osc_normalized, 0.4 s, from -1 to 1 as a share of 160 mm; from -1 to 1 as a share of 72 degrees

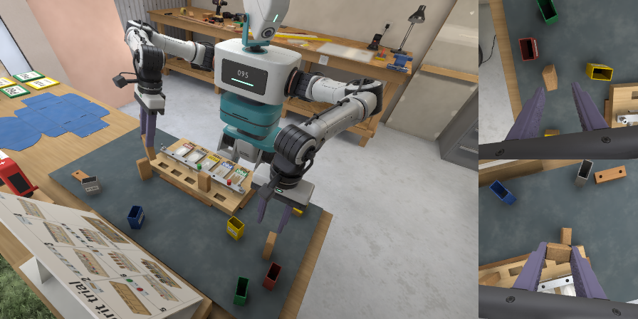R 539 -125 1042, 21 -8 -97, -39 -92 -1, 39. L 564 353 1002, 0 0 -100, 6 -100 0, 46. Base. Camera 923 427 1512, -67 -35 -65, -52 85 8

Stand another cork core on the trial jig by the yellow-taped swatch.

[-0.214, 0.600, -0.084, -0.008, -0.018, 0.194, 0.55, 0.024, 0.085, -0.116, -0.001, -0.002, 0.064, 0.28, 0.000, 0.000, 0.000]
